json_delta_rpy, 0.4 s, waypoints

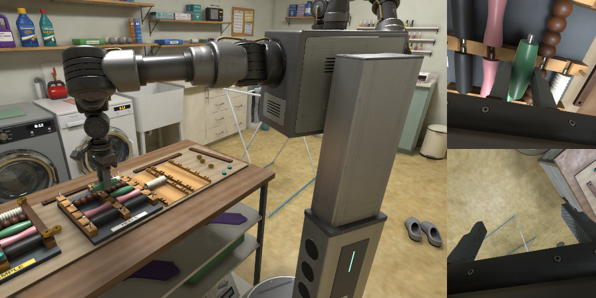R 339 -187 453, 0 0 -100, 0 100 0, 110. L 280 669 102, -2 5 -100, 89 45 0, 28. Base. Camera -610 589 582, 85 -34 -40, -36 -93 1

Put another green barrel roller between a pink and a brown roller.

{"right": {"position": {"x": 0.1, "y": -0.1, "z": -0.1}}, "left": {"position": {"x": -31.4, "y": 47.2, "z": -20.9}, "rotation": {"roll": 1.9, "pitch": 0.6, "yaw": 0.1}, "grip": 0.00}}
